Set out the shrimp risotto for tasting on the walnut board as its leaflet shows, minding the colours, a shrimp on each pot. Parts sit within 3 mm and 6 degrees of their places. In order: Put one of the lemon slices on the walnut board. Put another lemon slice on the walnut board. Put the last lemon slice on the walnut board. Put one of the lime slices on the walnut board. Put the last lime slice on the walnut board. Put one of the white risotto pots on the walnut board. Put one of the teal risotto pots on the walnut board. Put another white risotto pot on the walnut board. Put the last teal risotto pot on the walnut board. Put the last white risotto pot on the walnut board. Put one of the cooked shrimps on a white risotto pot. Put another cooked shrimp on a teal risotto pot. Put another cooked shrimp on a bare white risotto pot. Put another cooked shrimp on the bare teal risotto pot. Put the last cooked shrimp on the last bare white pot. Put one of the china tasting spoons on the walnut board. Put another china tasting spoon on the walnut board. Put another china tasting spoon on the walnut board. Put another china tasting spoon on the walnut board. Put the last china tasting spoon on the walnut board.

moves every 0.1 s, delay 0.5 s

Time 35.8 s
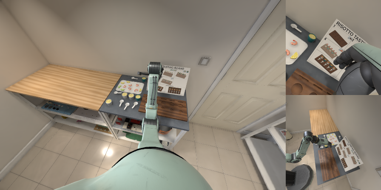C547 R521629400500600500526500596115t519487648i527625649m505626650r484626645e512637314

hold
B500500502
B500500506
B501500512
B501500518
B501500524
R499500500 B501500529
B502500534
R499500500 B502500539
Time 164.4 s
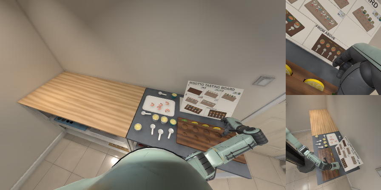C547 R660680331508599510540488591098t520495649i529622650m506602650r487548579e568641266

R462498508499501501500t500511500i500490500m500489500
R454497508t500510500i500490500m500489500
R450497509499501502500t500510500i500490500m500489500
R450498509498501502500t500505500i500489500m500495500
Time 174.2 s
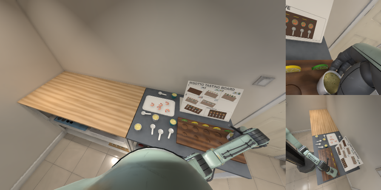C547 R669681314501600500586499552049t520520649i531589650m508589650r487551567e566643265

Rt500499500i500501500m500501500
Rt500499500i500501500m500501500
Rt500497500i500503500m500503500
Rt500494500i500506500m500507500r500499504
Rt500496500r500497507
Ri500504500r500497508
Rr500499507
Rr500500505
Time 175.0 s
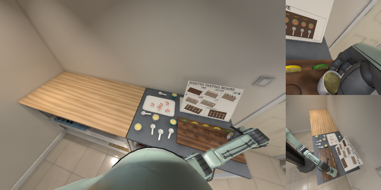C547 R669681314501600500586499552053t520519649i531591650m508591650r487551567e566643265

hold
Rr500500502
hold
hold
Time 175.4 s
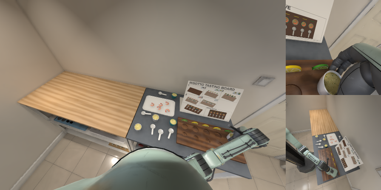C547 R669681314501600500586499552064t520514649i531597650m508598650r487548574e566643265

R500485500t500498500i500503500m500503500
R497471501
R484467505500499500500
R468473510
R456485514
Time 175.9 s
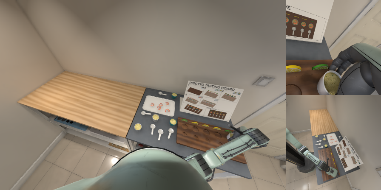C547 R669681314501600500586499552065t520514649i531597650m508598650r487548579e566643265

R450498515500499501500
R449504516
R449505516499498502500
R448506516
